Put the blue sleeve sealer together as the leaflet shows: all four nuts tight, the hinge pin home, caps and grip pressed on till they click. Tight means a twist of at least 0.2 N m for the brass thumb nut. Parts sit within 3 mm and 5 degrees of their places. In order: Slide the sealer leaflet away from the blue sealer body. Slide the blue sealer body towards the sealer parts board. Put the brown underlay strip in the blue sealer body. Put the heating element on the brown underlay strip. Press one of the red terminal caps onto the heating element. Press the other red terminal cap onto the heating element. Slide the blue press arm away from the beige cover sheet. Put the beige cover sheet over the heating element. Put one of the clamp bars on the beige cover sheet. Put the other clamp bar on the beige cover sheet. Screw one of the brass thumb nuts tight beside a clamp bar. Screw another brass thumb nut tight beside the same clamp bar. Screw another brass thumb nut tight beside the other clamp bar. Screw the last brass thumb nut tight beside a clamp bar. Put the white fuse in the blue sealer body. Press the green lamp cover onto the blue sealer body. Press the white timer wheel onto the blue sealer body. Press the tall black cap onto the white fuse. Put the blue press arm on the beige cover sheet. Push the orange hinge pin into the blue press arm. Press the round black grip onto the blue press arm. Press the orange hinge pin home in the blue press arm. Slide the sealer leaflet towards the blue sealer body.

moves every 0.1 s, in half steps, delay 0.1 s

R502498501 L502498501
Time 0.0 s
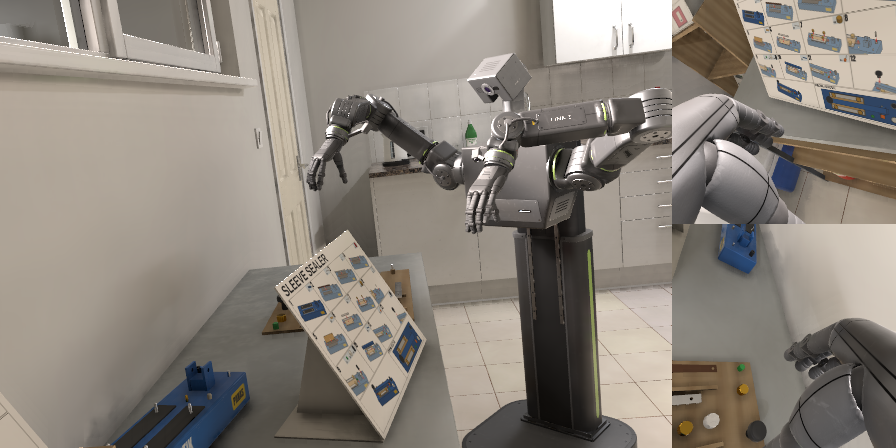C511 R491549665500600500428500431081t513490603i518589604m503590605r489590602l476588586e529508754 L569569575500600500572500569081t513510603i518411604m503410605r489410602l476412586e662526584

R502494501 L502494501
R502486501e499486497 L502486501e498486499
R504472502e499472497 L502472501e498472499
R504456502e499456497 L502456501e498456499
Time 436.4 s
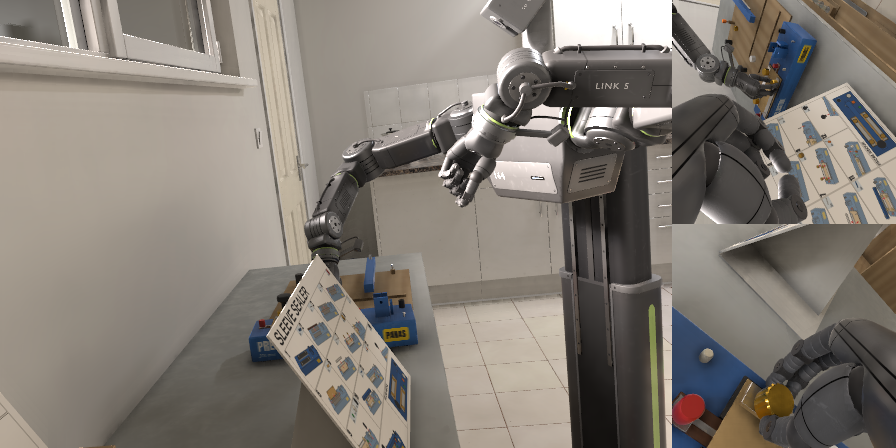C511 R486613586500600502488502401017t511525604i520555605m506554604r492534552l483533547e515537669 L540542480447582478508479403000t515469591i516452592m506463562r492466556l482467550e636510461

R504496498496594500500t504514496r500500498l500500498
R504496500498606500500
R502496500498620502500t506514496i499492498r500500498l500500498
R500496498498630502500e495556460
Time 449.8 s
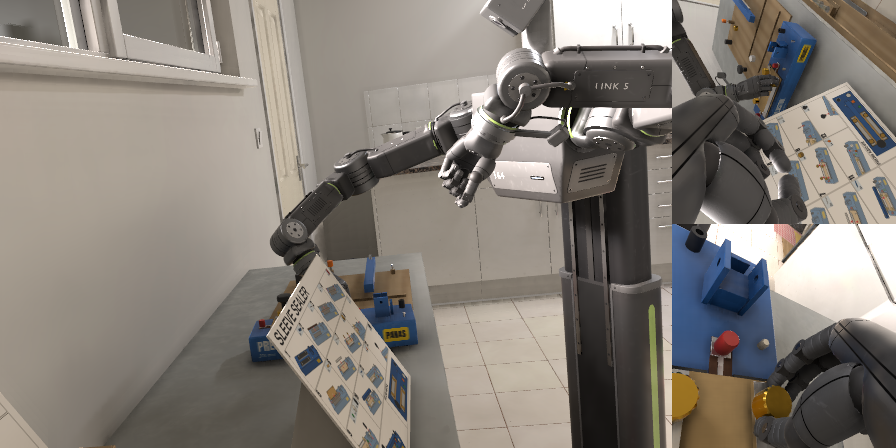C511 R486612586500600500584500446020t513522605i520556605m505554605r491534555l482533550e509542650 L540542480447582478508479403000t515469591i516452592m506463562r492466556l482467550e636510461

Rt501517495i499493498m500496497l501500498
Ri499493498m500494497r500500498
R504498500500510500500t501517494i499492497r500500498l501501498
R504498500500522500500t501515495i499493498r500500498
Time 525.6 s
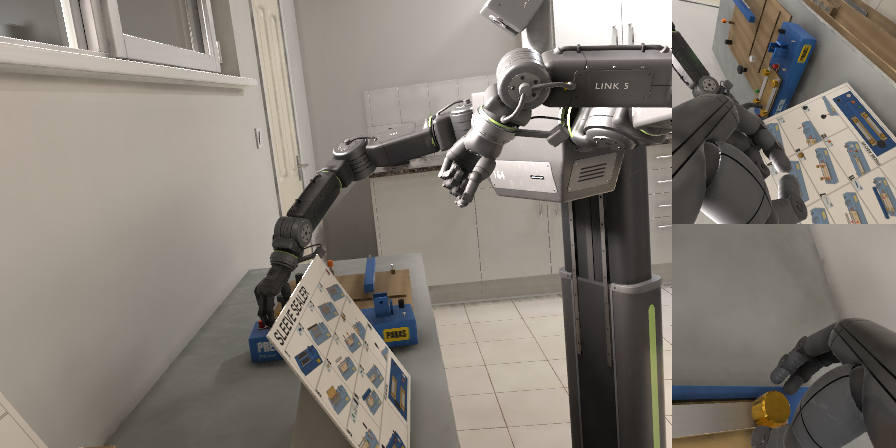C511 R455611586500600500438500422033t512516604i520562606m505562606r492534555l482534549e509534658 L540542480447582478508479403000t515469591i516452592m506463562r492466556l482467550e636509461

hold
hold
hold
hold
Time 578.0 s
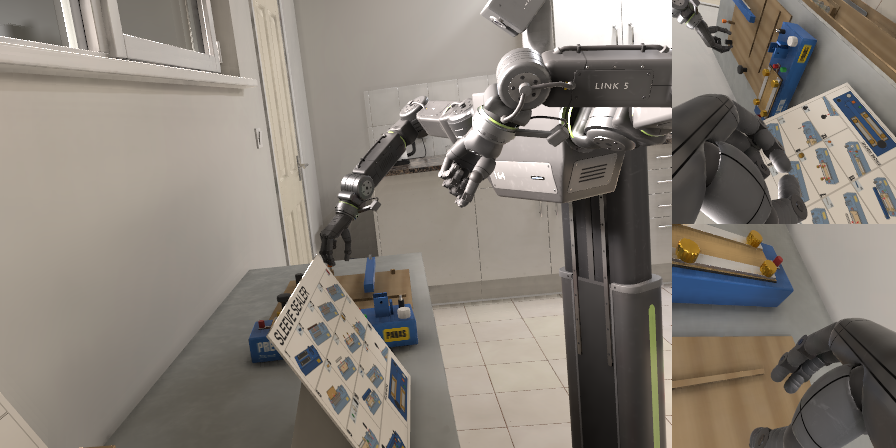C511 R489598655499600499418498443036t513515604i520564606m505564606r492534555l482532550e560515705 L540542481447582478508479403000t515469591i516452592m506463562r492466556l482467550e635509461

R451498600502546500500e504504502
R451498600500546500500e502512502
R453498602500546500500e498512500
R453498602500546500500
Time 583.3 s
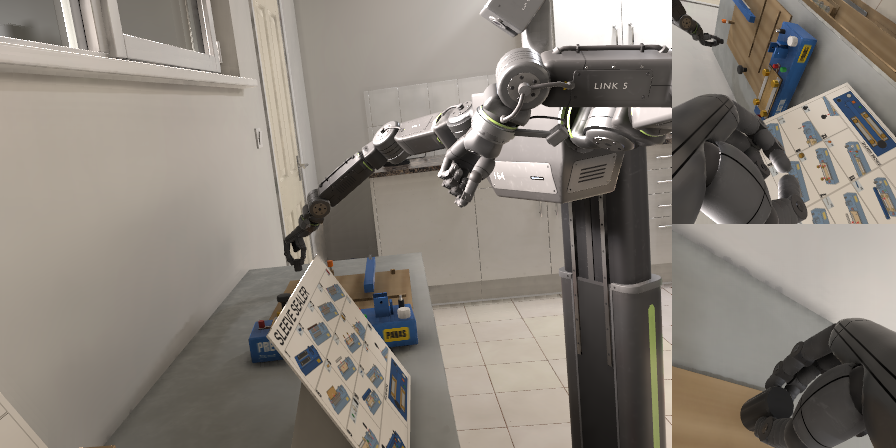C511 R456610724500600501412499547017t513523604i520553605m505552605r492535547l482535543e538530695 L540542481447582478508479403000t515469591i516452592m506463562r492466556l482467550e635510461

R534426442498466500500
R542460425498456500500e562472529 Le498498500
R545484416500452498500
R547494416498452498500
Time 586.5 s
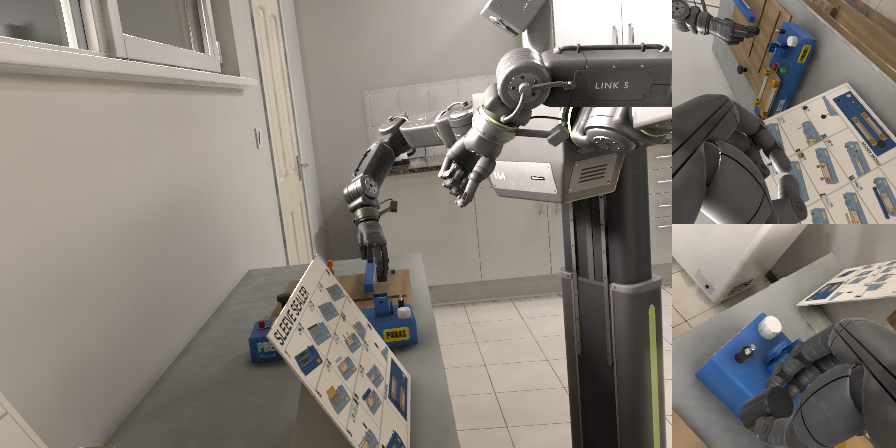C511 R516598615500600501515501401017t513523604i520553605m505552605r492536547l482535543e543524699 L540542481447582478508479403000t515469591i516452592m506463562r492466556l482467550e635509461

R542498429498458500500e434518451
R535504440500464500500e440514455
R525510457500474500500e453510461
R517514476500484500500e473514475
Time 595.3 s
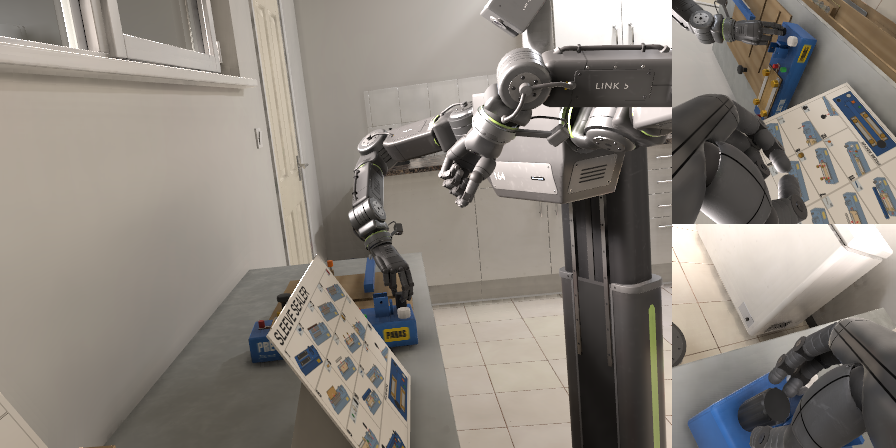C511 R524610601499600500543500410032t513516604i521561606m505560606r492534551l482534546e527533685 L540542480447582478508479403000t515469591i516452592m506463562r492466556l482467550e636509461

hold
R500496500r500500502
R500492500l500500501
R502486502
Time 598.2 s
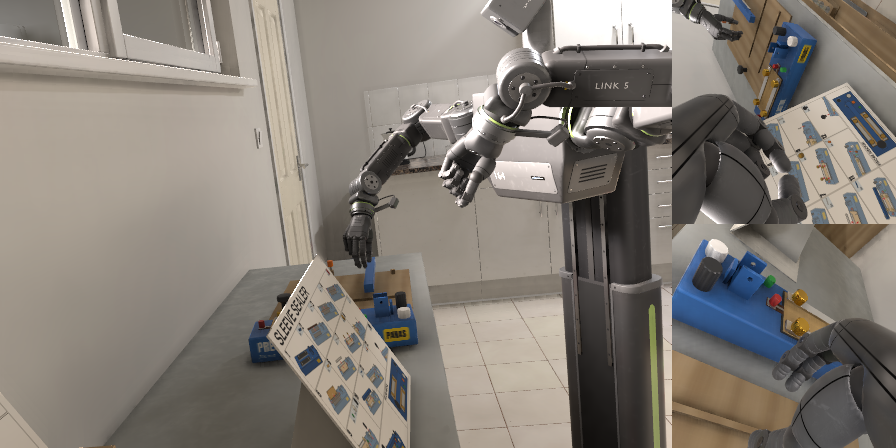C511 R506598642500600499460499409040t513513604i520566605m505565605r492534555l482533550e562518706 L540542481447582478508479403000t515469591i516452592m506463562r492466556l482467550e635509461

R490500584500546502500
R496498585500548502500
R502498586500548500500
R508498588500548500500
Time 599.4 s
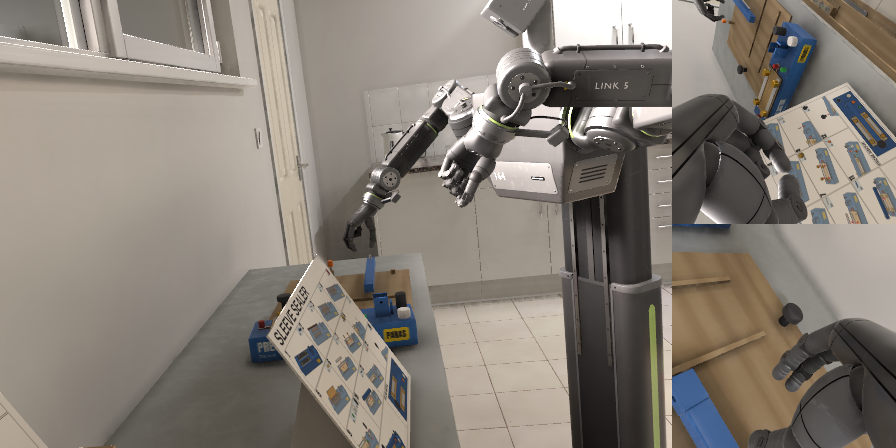C511 R507598687500600499404500472040t513513604i520566605m505565605r492534555l482533550e585507707 L540542481447582478508479403000t515469591i516452592m506463562r492466556l482467550e635509461

R514508587502548500500e548538500
R513532577500542500500e538558502
R511556559500532500500
R506564536500520500500
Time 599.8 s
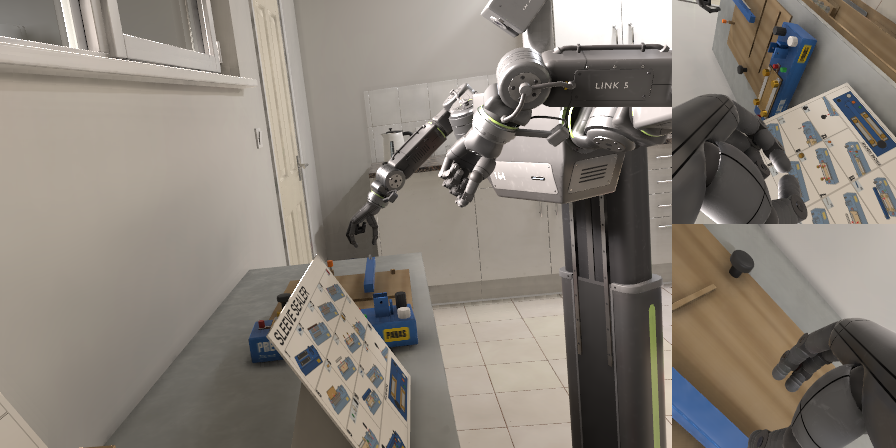C511 R509600702500600500400500499040t513513604i520566605m505565605r492534555l482533550e592512707 L540542481447582478508479403000t515469591i516452592m506463562r492466556l482467550e635509461

R502554516
R500534504
R502516500
hold
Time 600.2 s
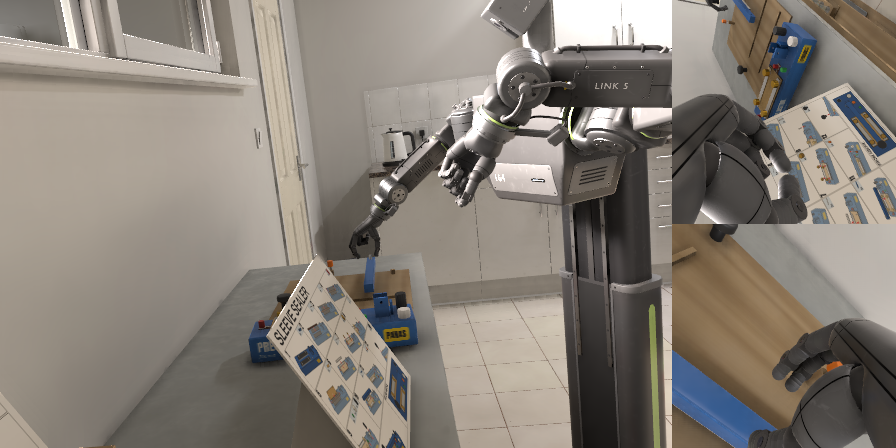C511 R510610706500600499400500508040t513513604i520566605m505565605r492534555l482533550e592521708 L540542481447582478508479403000t515469591i516452592m506463562r492466556l482467550e635510461

hold
R502498500
R502500500
R502512502
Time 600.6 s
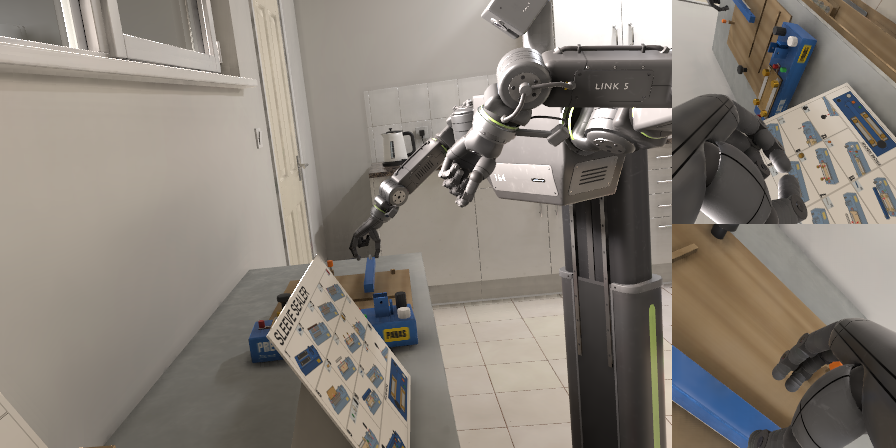C511 R510611706500600500400500508040t513513604i520566605m505565605r492534555l482533550e592522708 L540542481447582478508479403000t515469591i516452592m506463562r492466556l482467550e635510461

R502528502
R502546502
R502558502502500500500t500504500i500498500m500498500
R502554500t500506500i500496500m500496500
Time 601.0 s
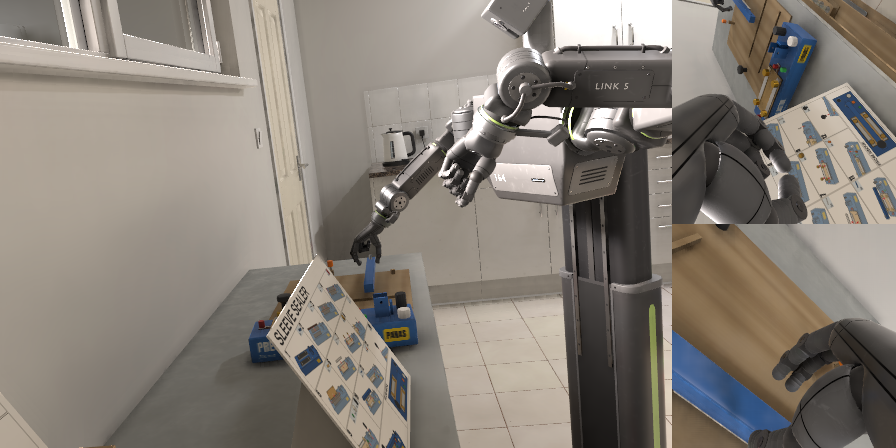C511 R510616707500600500400500508040t513513604i520566605m505565605r492534555l482533550e592525708 L540542481447582478508479403000t515469591i516452592m506463562r492466556l482467550e635510461

R502540500t500506500i500495500
R502522500t500505500m500496500
Rt500504500i500496500m500496500
Rt500504500i500496500m500496500
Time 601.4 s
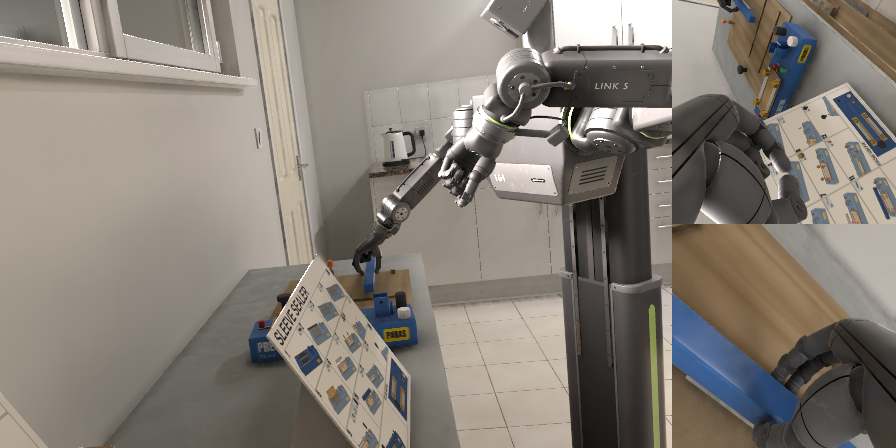C511 R510623707500600500400500508029t513519605i520561605m505561605r492534555l482533550e590531707 L540542481447582478508479403000t515469591i516452592m506463562r492466556l482467550e635510461

Rt500499500m500496500
Ri500496501m500496501
Rm500496501
Ri500496500m501500500
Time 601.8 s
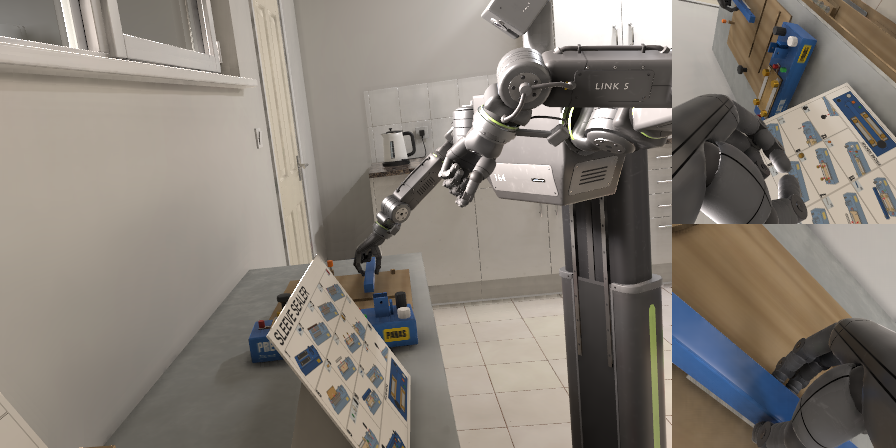C511 R510623707500600500400500508025t513519605i520557606m505556606r492534555l482533550e590532707 L540542481447582478508479403000t515469591i516452592m506463562r492466556l482467550e635510461

Ri500493500
Rt501511498i499494498m500494498r500500499
Rt502521494i499490496m499489496r500500498l500500498
Rt503529490i498487494m499486494
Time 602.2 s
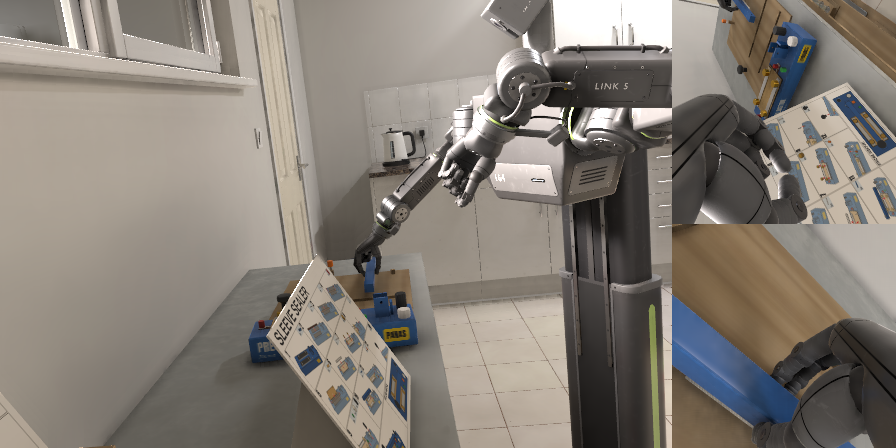C511 R510623707500600500400500508022t513519605i520554606m505555605r492534555l482533550e590532707 L540542481447582478508479403000t515469591i516452592m506463562r492466556l482467550e635510461

R504498502m499488495r500500497l501500498
R504498502i498486496m500487495l501501498
Rt502526491r500500498
Ri498486495r500500498l500500498
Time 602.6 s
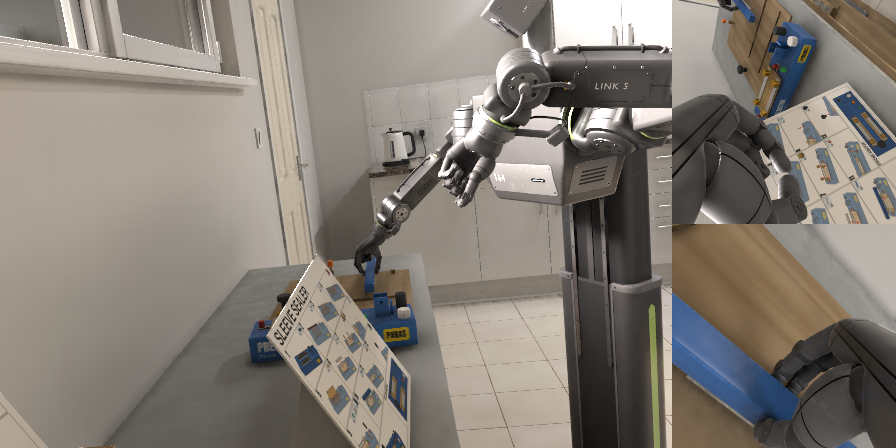C511 R510623707500600500400500508020t513521604i520554605m506554605r492534552l483533547e591532707 L540542481447582478508479403000t515469591i516452592m506463562r492466556l482467550e635510461

hold
Rm498487494r500500498l500500498
hold
R502494500r500500498l500501498
R502484500
R502466500
R502448498r500501499l500501499
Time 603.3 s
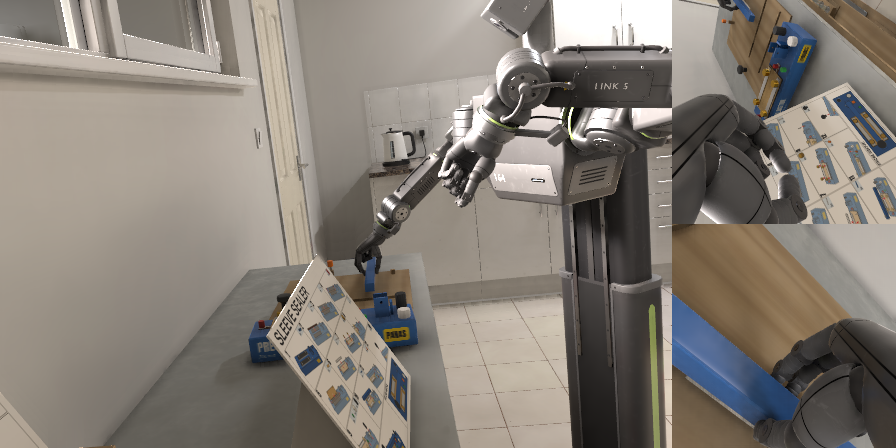C511 R510622707500600500400500508020t513521604i521554605m505554605r492534549l482534544e591531707 L540542481447582478508479403000t515469591i516452592m506463562r492466556l482467550e635510461

R502426498
R502410498e516432498 Le500500498
R501394494500498502500
R498384484500494502500r499501499
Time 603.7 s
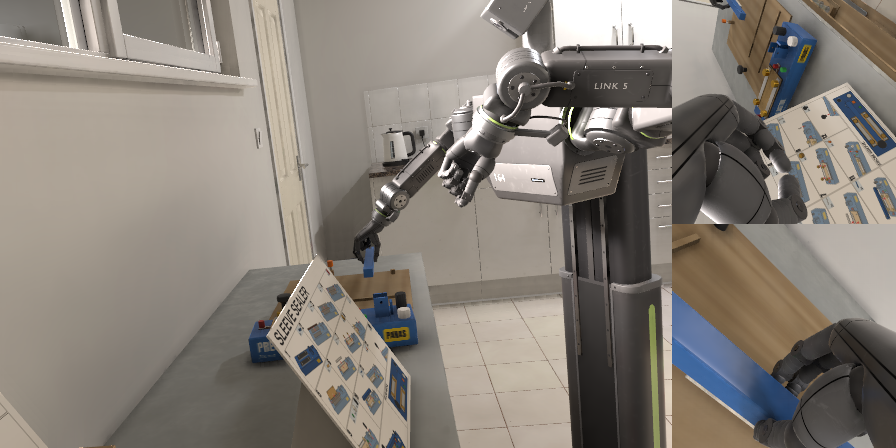C511 R510611707500600500400500508020t513521604i521553605m505554605r492534548l482535543e593522708 L540542481447582478508479403000t515469591i516452592m506463562r492466556l482467550e635510461

R492392463500484500500
R485416437500474500500
R476448416500464500500e473462497
R473476406498460500500
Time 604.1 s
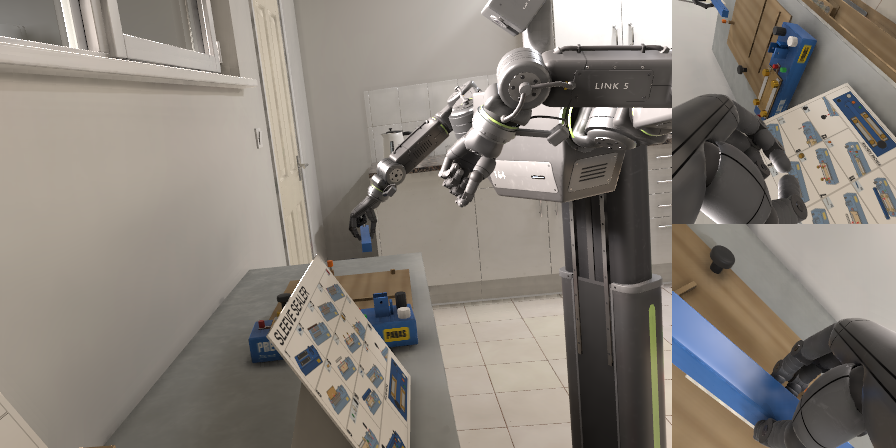C511 R509593702500600501400500501020t512521604i521553605m505554605r491535547l482535543e594508706 L541542481447582478508479403000t515469591i516452592m506463562r492466556l482467550e635510461

R473490402498460500500
R473496402498460500500
R475498402500460500500
R475498402500460500500
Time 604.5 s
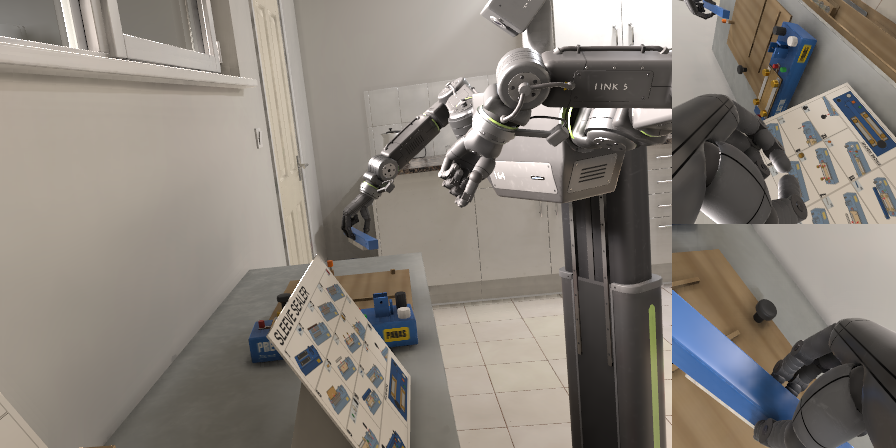C511 R504590685500600500403500477020t512521604i521553605m505554605r491535547l482535543e587506707 L540542481447582478508479403000t515469591i516452592m506463562r492466556l482467550e635510461

R475498402500460500500
R475498402500460500500e438522501
R475498404498460500500e440528501 Le502492502
R475496404498460502500
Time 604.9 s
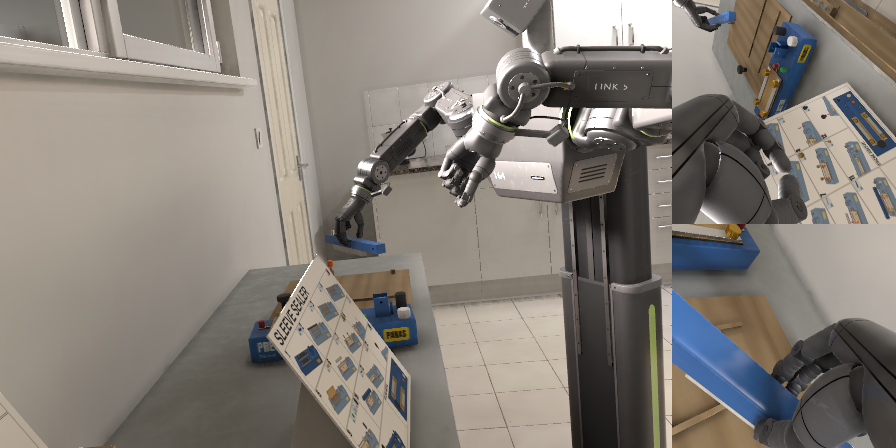C511 R499591669500600501411501454020t512521604i521553605m505554605r491535547l482535543e576508707 L540542481447582478508479403000t515469591i516452592m506463562r492466556l482467550e635510461

R475496404498460502500
R475496404500460502500
R475496402500460500500
R473496404500460500500
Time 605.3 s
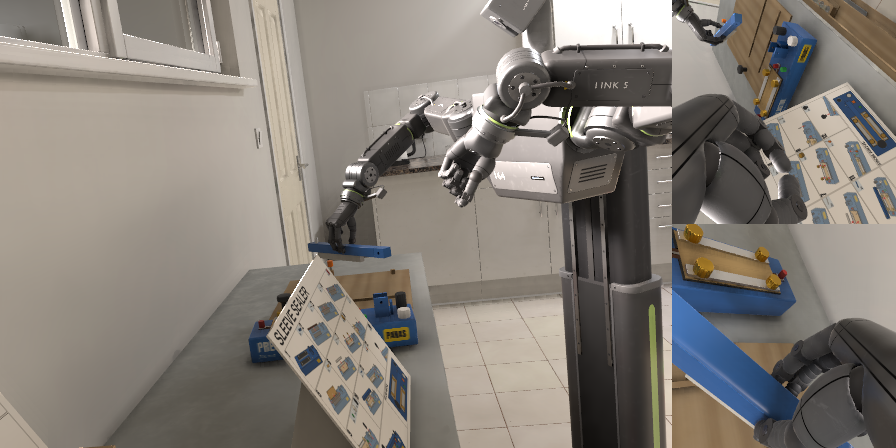C511 R494591652499600500425500434020t512521604i521553605m505554605r491535547l482535543e565513706 L540542481447582478508479403000t515469591i516452592m506463562r492466556l482467550e635509461

R473496404500460500500
R475496404498460500500
R475496404498462500500
R475496404498460502500
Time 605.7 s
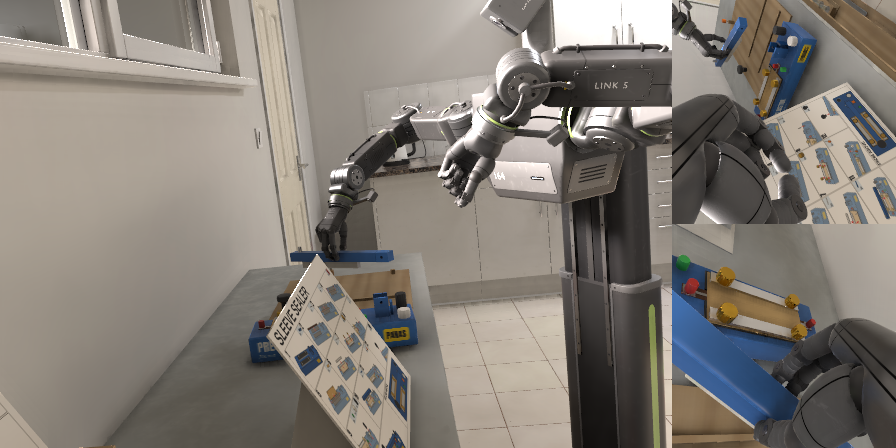C511 R489591635500600501443500418020t512521604i521553605m505554605r491535547l482535543e551519703 L540542481447582478508479403000t515469591i516452592m506463562r492466556l482467550e636509461

R475496404500460502500
R475496404500460502500
R475496404500462500500
R475496404500462500500
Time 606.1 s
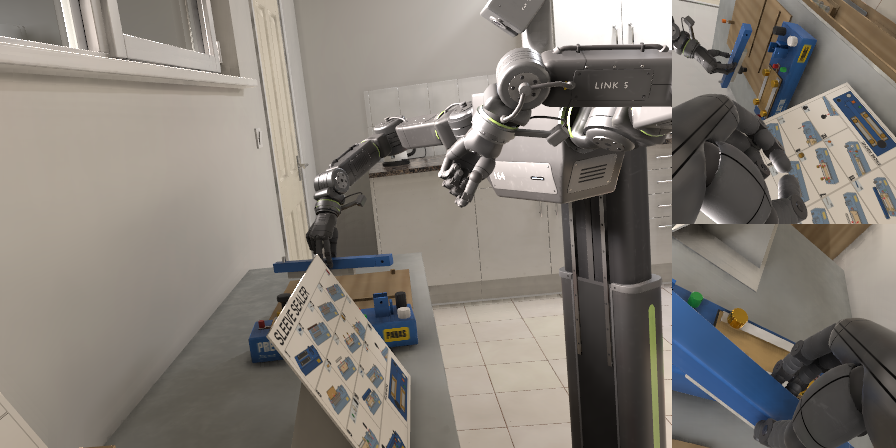C511 R485591618500600500464500407020t512521604i521553605m505554605r491535547l482535543e537526695 L540542481447582478508479403000t515469591i516452592m506463562r492466556l482467550e636509461

R475496406500462500500
R478498412500464502500e433524429
R481506426500468502500e444520434
R485524443500476502500e457522443
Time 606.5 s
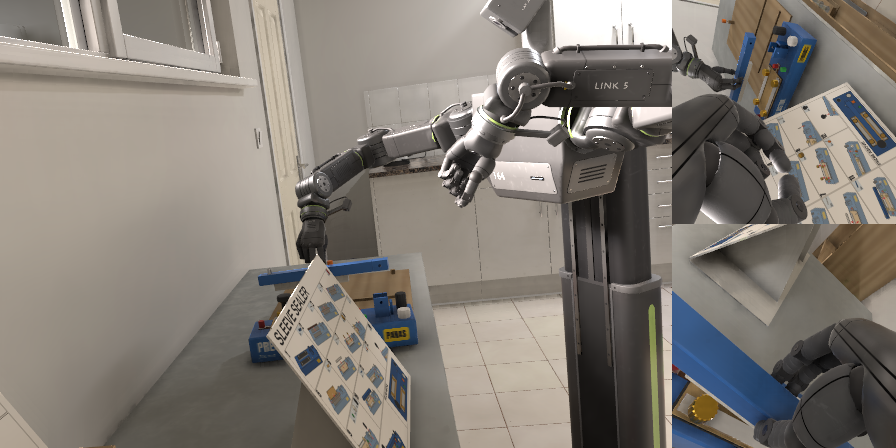C511 R480591602500600500486500401020t512521604i521553605m505554605r491535547l482535543e524532683 L540542481447582478508479403000t515469591i516452592m506463562r492466556l482467550e636509461

R492536463498484500500e471522457
R496540482
R500528496
R502516502500500502500
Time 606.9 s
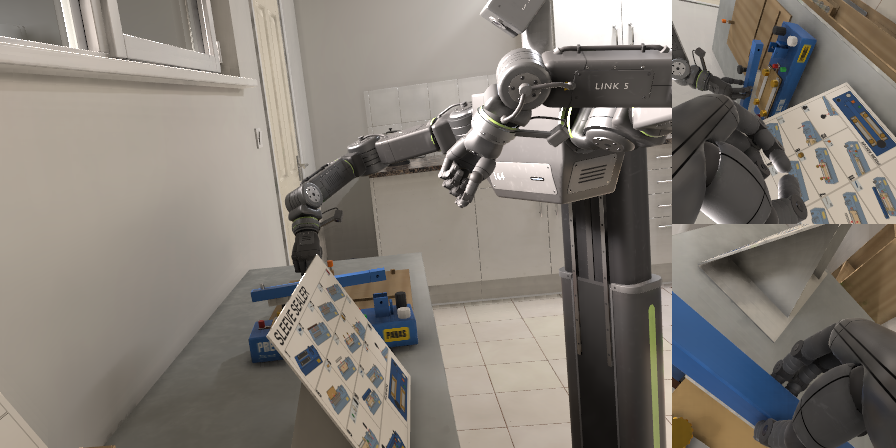C511 R477596594500600500498500400020t512521604i521553605m505554605r491535547l482535543e518535675 L540542480447582478508479403000t515469591i516452592m506463562r492466556l482467550e636509461

hold
hold
R502496500
hold
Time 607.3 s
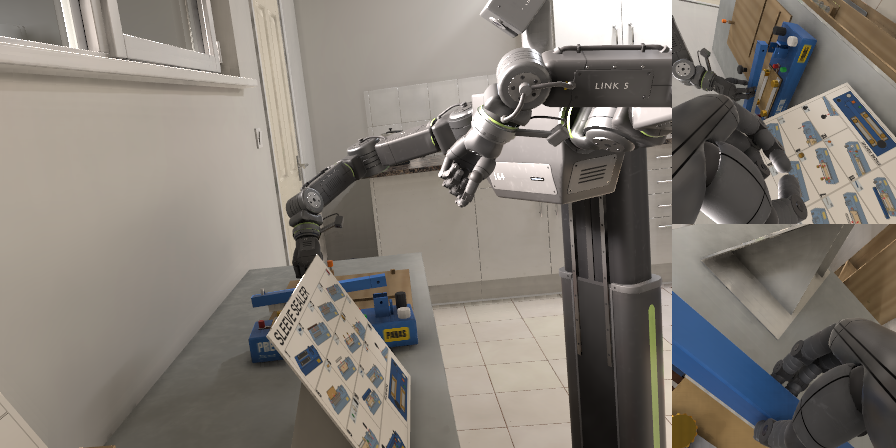C511 R477599594500600500498500400020t512521604i521553605m505554605r491535547l482535543e518536675 L540542480447582478508479403000t515469591i516452592m506463562r492466556l482467550e636509461

hold
hold
R502496502
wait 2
R502506498505502506500
R504516496507502509500
hold
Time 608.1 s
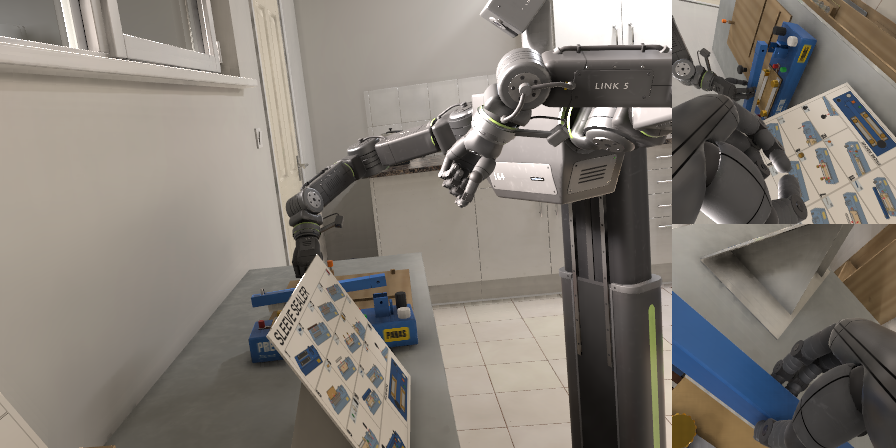C511 R477599594499600501498501400020t512521604i521553605m505554605r491535547l482535543e518536675 L540542481447582478508479403000t515469591i516452592m506463562r492466556l482467550e636509461

R504506498
R504500500500500502500
hold
hold
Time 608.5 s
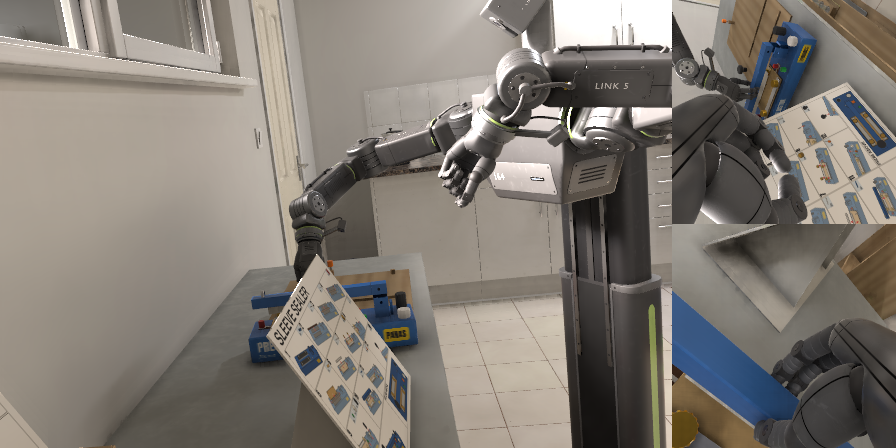C511 R477601593496600503497503400020t512521604i521553605m505554605r491535547l482535543e518536674 L540542480447582478508479403000t515469591i516452592m506463562r492466556l482467550e636509461

R502500502
R504506500
R504508500
hold
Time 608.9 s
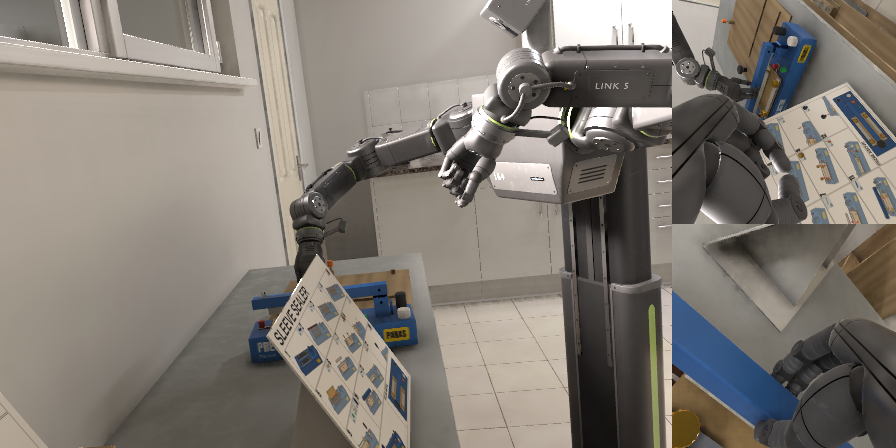C511 R477602593495600503497503400020t512521604i521553605m505554605r491535547l482535543e518537674 L540542481447582478508479403000t515469591i516452592m506463562r492466556l482467550e636509461

R502502502
hold
R502500502
R502500500
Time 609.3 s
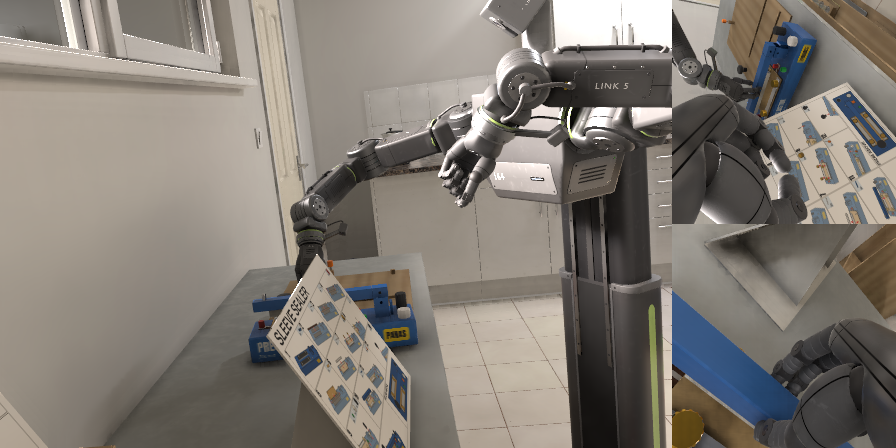C511 R478603593495600503497503400020t512521604i521553605m505554605r491535547l482535543e518537674 L540542480447582478508479403000t515469591i516452592m506463562r492466556l482467550e636509461

R502502500
R502502500
R502506502
R502508502
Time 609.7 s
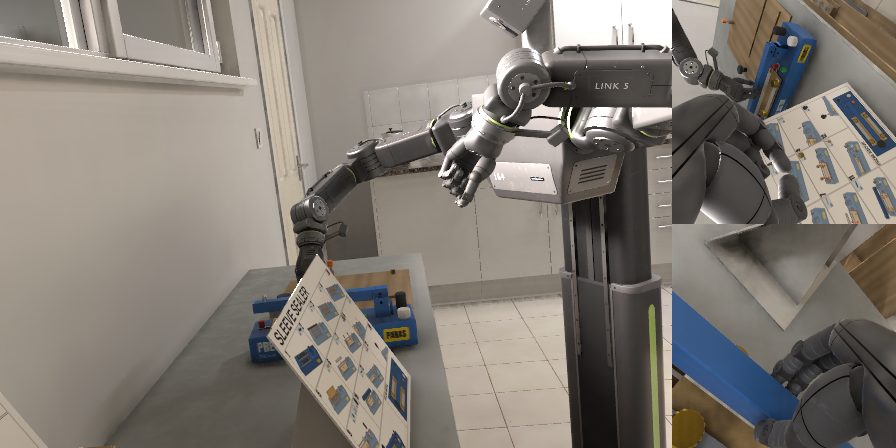C511 R478604593495600503497503400020t512521604i521553605m505554605r491535547l482535543e518537674 L540542480447582478508479403000t515469591i516452592m506463562r492466556l482467550e636509461

R502512502
R502512502
R502514502
R502512500
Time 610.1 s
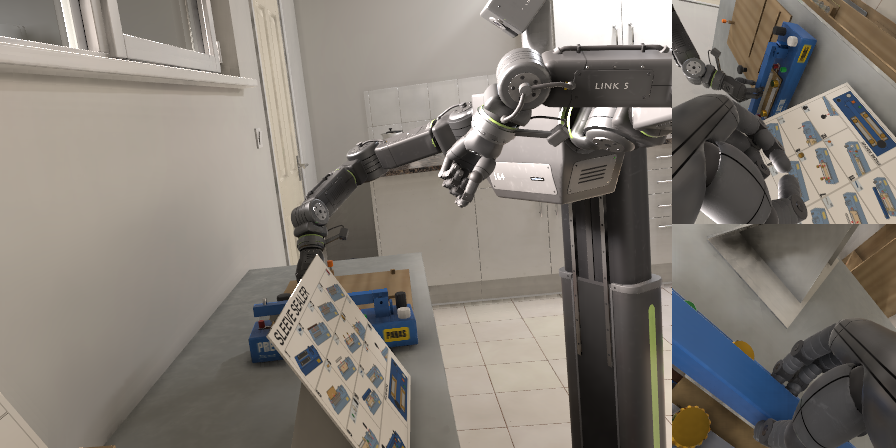C511 R478606593496600503497503400020t512521604i521553605m505554605r491535547l482535543e518538673 L540542481447582478508479403000t515469591i516452592m506463562r492466556l482467550e636509461

R502508500t503527490i497486495m500486493r500501500
hold
hold
hold
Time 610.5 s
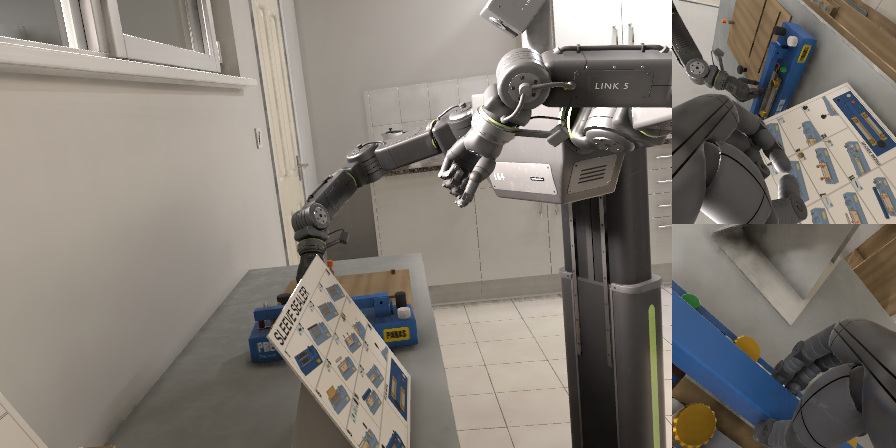C511 R478608593495600503497503400020t512521604i520553605m506554605r491536547l482535543e518539673 L540542480447582478508479403000t515469591i516452592m506463562r492466556l482467550e636509461

hold
R502500502t502521494i499490497m499490496
Rt501507499i499496499m500497499
Rt500499500i500501500m500501500
Rt500499500i500501500m500501500
Rt500499500i500502500m500502500
Rt500498500i500502500m500502500
Rt500495500i500506500m500506500r500499501l500500501
R502498500t500492500i500510500m500510500r500500503l501498502
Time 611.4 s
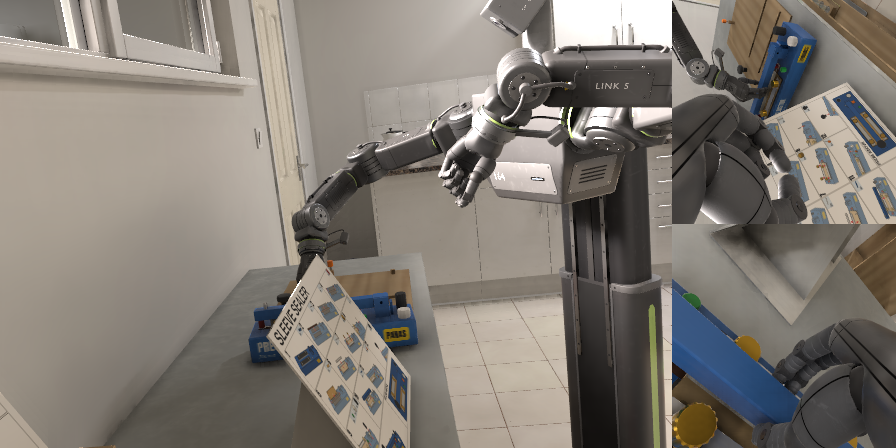C511 R478608593495600503497503400026t512518605i519556605m506556605r491536547l482535543e518539673 L540542480447582478508479403000t515469591i516452592m506463562r492466556l482467550e636509461

Rt500494500r500499504l500498504
Rt500497500l500499503
Rr500498503l500500502
Rr500499504l500500501
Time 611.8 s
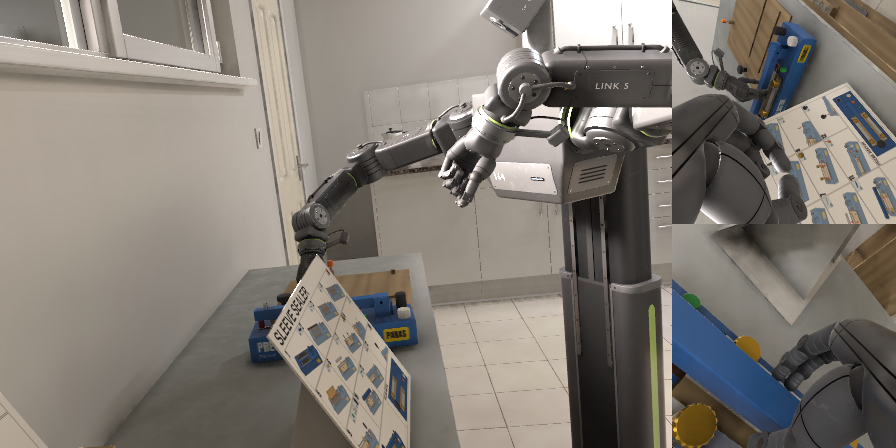C511 R478608593495600503497503400042t512511605i519566606m506566605r492535551l482533546e518539673 L540542480447582478508479403000t515469591i516452592m506463562r492466556l482467550e636509461

Rr500499504l500500501
R502498502t500501500r500500502l500500501
Rr500500501l501500501
Rl501500501
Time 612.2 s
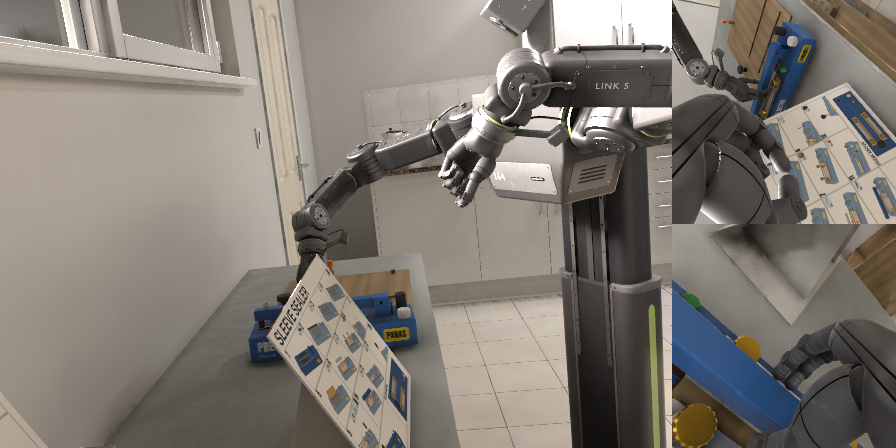C511 R478608593495600503497503400042t512512605i519566606m506566605r492534555l482533548e518539673 L540542480447582478508479403000t515469591i516452592m506463562r492466556l482467550e636509461

Rl500500501
Rl500500501
R502496502l500500502
R502488502
R502478500
R502468500
R502464500
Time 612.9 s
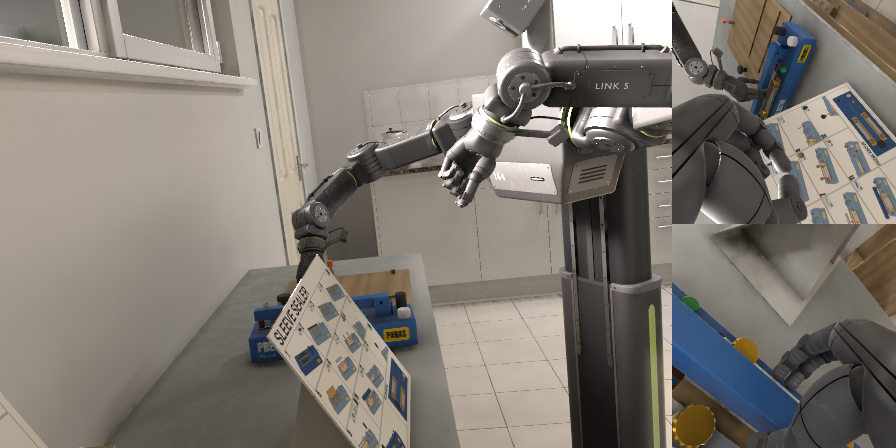C511 R478607593495600503497503400042t512512605i519566606m506566605r492534555l482533550e518539673 L540542480447582478508479403000t515469591i516452592m506463562r492466556l482467550e636509461

R502472502
hold
hold
hold
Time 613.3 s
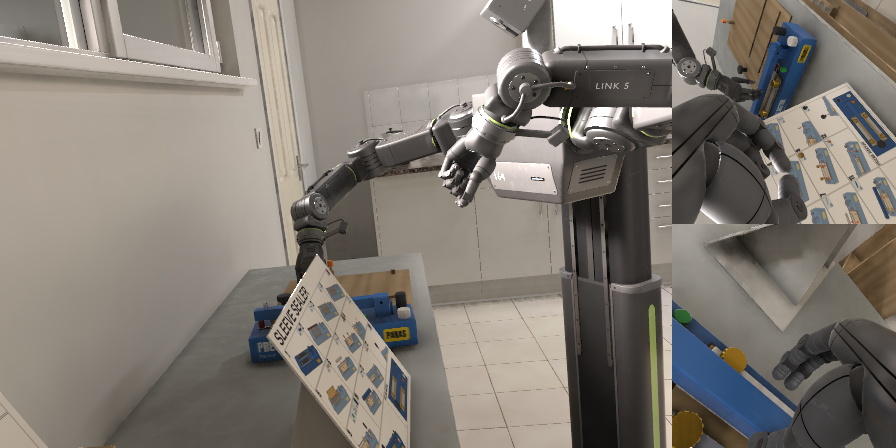C511 R478602593495600503497503400042t512512605i519566606m506566605r492534555l482533550e518537674 L540542480447582478508479403000t515469591i516452592m506463562r492466556l482467550e636509461

hold
Rt501498500i500504500m499497498
Rt500491501i498511501m498483490
Rt500483500i495518500m499472473
Rt500480498i495518498m500476465
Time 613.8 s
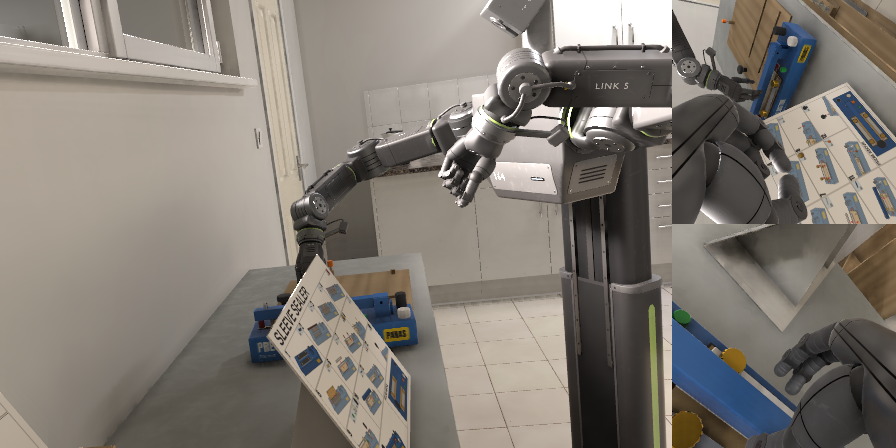C511 R478602593495600503497503400045t512507605i519573606m504556600r492534555l482533550e518537674 L540542480447582478508479403000t515469591i516452592m506463562r492466556l482467550e636509461

Ri495512497m501486471
Rm501497483
Rm500499492
Rm500500496
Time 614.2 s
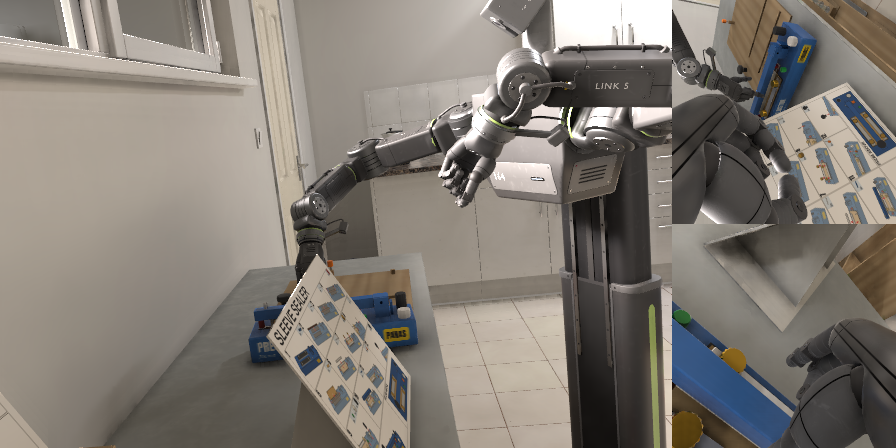C511 R478602593495600503497503400059t512490603i513586605m505537565r492534555l482533550e518537674 L540542480447582478508479403000t515469591i516452592m506463562r492466556l482467550e636509461

hold
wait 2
R499496506496502498500t500509502i500496501
R494494515491506495500t500515502i500490501
R489490527483510490500t500516501i500488500
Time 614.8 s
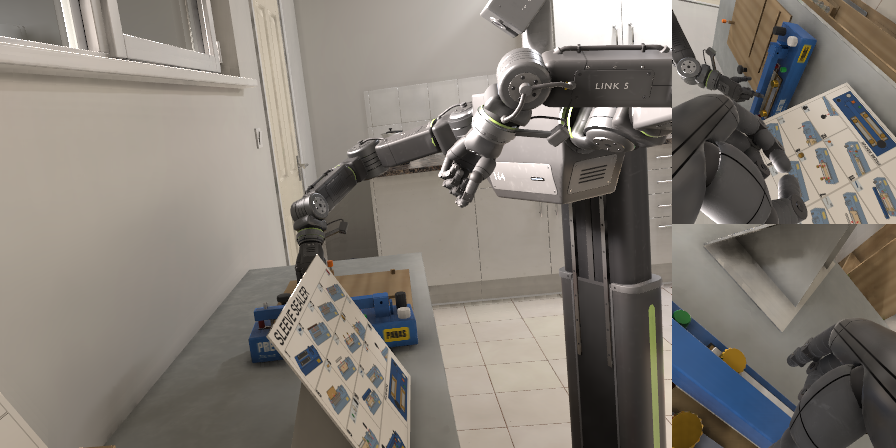C511 R478602593496600503497503400058t513491603i513586605m505536563r492534555l482533550e518537674 L540542480447582478508479403000t515469591i516452592m506463562r492466556l482467550e636509461

R484486536476514487500t500511500
R481482544472518483500t500509499i500492499
R478480551467520480500t500511500i500489500
R478480553465520478500t500504500i500496500
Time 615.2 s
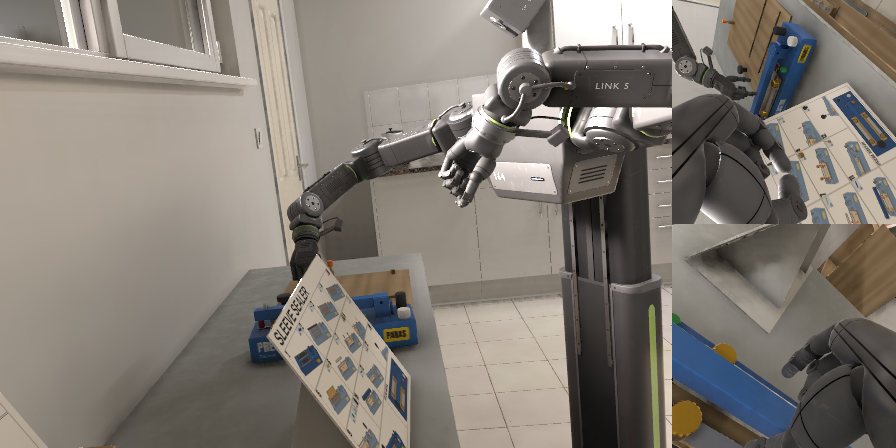C511 R475600598503600491489491401035t513507605i513573605m505536563r492534555l482533550e522537679 L540542480447582478508479403000t515469591i516452592m506463562r492466556l482467550e636509461

R476480555465522480500t501511499i501489499m500500498r500500499l500500499
R476482555465522480500t500501500i500497500m501500500r500500501l501500500
R476482555465522480500t500503500i500495500
R478482553463522480500t500505500i500495500r500500501
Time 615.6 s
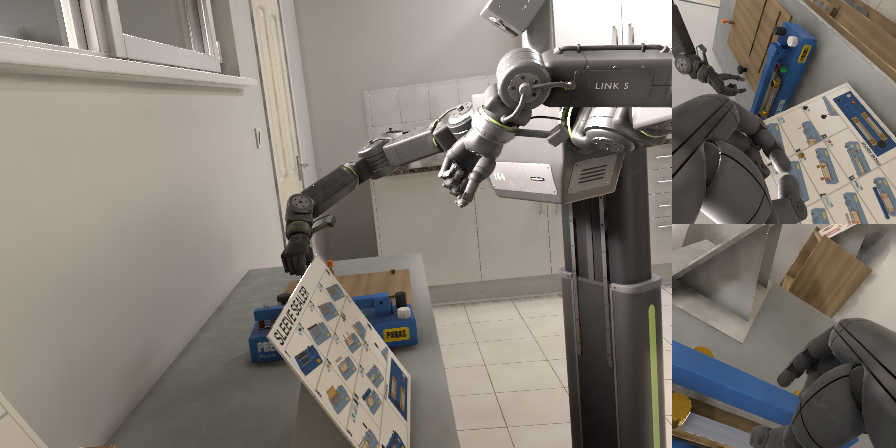C511 R471596607513594470475474407019t513517604i513562605m505536562r492534555l482533550e526539683 L540542481447582478508479403000t515469591i516452592m506463562r492466556l482467550e636509461

R478480553463522480500t501516497i502484497m500500498r500500498l500500498
R478480551463520480500t500503500i500497500m499500500r500500499l499500500
R478482551465520478500t499496501i499505501e514526502
R480482551465520478500r500500501l500500501e514532500
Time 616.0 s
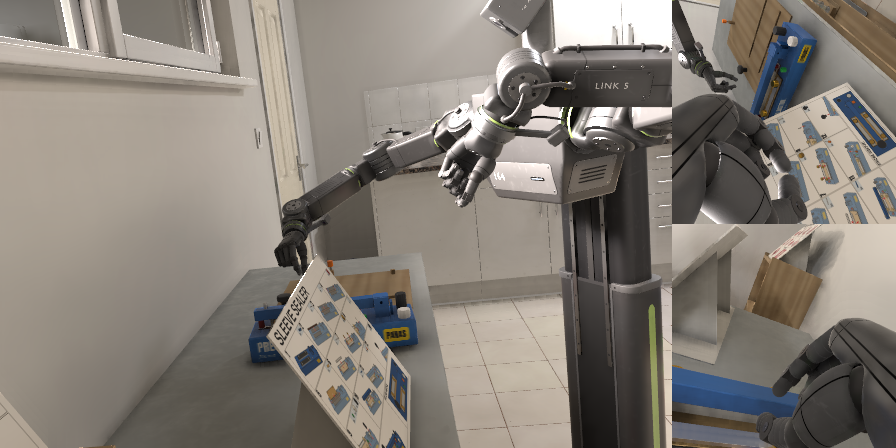C511 R467593615518584448459459419005t513526603i514552604m506536561r492534555l482533549e529540686 L540542481447582478508479403000t515469591i516452592m506463562r492466556l482467550e636509461

R480484551465522478500e518544498
R482484552465522480500t500498500e522550497
R484488556465524480500e526554497
R489490560465524480500e534552498
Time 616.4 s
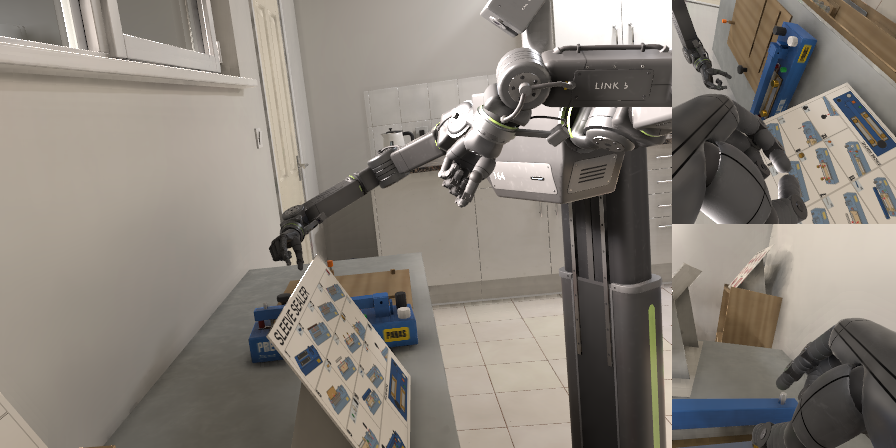C511 R463589623520568430444449434018t512518605i513561606m505536562r492534555l482533550e532547686 L540542481447582478508479403000t515469591i516452592m506463562r492466556l482467550e636509461

R493494563467526480500e536552500
R502502570470530481500e545550505
R509508575472532483500e555548510
R518514583474536485500e566546515
